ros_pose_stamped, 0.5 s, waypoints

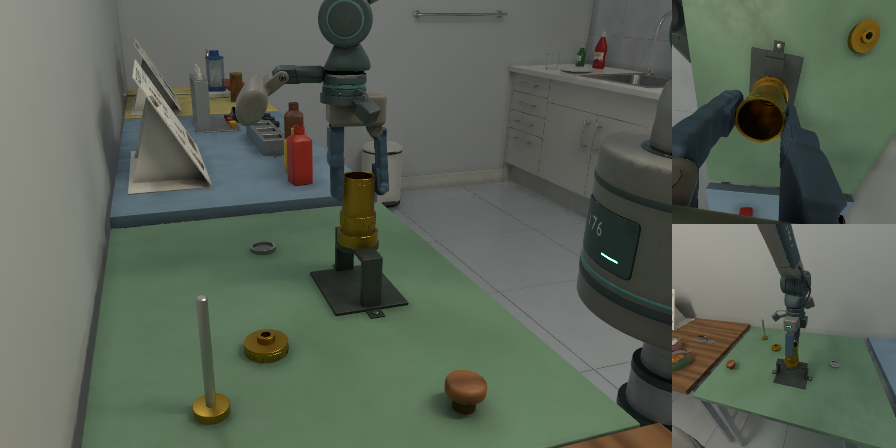R 570 -45 172, 1 1 -100, 99 11 1, 50. Base. Camera 639 797 443, -7 -93 -36, -100 7 0
pose: {position: {x: 0.5699, y: -0.0454, z: 0.1715}, orientation: {x: 0.666, y: 0.746, z: 0.007, w: 0.002}}
gripper: {position: 0.0502}
base: {forward: 0.0000, left: 0.0000, turn_left: 0.000}

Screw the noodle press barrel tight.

pose: {position: {x: 0.5704, y: -0.0521, z: 0.1712}, orientation: {x: 0.776, y: 0.631, z: 0.002, w: 0.006}}
gripper: {position: 0.0384}
base: {forward: 0.0001, left: 0.0007, turn_left: 0.000}
